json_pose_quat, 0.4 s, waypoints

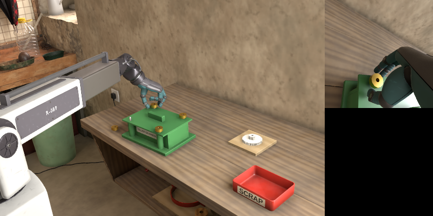R 822 131 104, 0 1 -100, 81 -59 -1, 36, tips 15 22 122, 23 73 123, 6 73 123, -9 31 78, -18 32 70. Base. Camera -257 -791 743, 70 57 -42, 60 -79 -7
{"arm": {"position": [0.822, 0.131, 0.104], "rotation": [0.007, -0.892, -0.451, -0.002], "gripper": 0.036, "thumb": [0.015, 0.022, 0.122], "index": [0.023, 0.073, 0.123], "middle": [0.006, 0.073, 0.123], "ring": [-0.009, 0.031, 0.078], "little": [-0.018, 0.032, 0.070]}, "base": [0.000, 0.000, 0.000]}

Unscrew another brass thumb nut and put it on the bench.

{"arm": {"position": [0.823, 0.131, 0.105], "rotation": [0.000, -0.995, -0.099, -0.004], "index": [0.023, 0.074, 0.123], "middle": [0.006, 0.074, 0.123], "ring": [-0.009, 0.031, 0.077], "little": [-0.017, 0.032, 0.070]}}
